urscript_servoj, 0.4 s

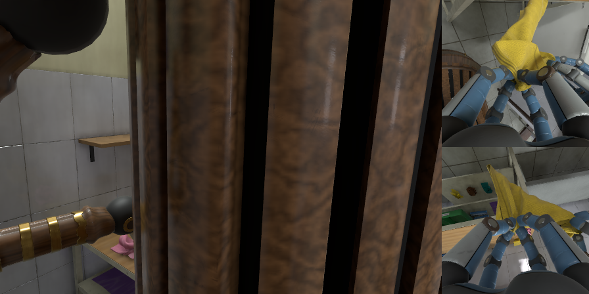R joints 98 57 -146 136 16 -52 -2, 403 -153 122, 42 37 -83, 29 81 51, 2, tips 0 -9 179, 15 0 180, 0 12 179, -15 0 179. L joints 80 48 -146 133 -166 51 54, 364 -12 129, 30 -57 -77, 82 -26 51, 3, tips 0 13 177, 14 1 177, -1 -9 178, -15 2 179. Torso joints 527. Base. Camera -278 205 592, 88 -45 -17, -45 -89 3
servoj([1.7022, 0.9956, -2.5447, 2.3666, 0.2743, -0.9092, -0.0325]) # right
rq_move(253) # right
set_thumb([0.000, -0.009, 0.179]) # right
set_index([0.015, 0.000, 0.180]) # right
set_middle([0.000, 0.012, 0.179]) # right
set_ring([-0.015, 0.000, 0.179]) # right
servoj([1.3987, 0.8458, -2.5402, 2.3237, -2.8919, 0.8965, 0.9484]) # left
rq_move(251) # left
set_thumb([0.000, 0.013, 0.177]) # left
set_index([0.014, 0.001, 0.177]) # left
set_middle([-0.001, -0.009, 0.178]) # left
set_ring([-0.015, 0.002, 0.179]) # left
set_torso([0.527])
set_base([0.000, 0.000, 0.0000])

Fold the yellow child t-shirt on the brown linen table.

servoj([1.7043, 0.9954, -2.5473, 2.3693, 0.2706, -0.9111, -0.0316]) # right
rq_move(255) # right
set_thumb([0.000, 0.017, 0.161]) # right
set_index([-0.021, 0.000, 0.153]) # right
set_middle([0.000, -0.022, 0.153]) # right
set_ring([0.020, 0.000, 0.154]) # right
servoj([1.4034, 0.8509, -2.5466, 2.3362, -2.8918, 0.9061, 0.9523]) # left
rq_move(255) # left
set_thumb([0.000, -0.008, 0.163]) # left
set_index([-0.018, 0.000, 0.153]) # left
set_middle([0.000, 0.025, 0.151]) # left
set_ring([0.018, 0.000, 0.153]) # left
set_base([0.000, 0.000, -0.0001])
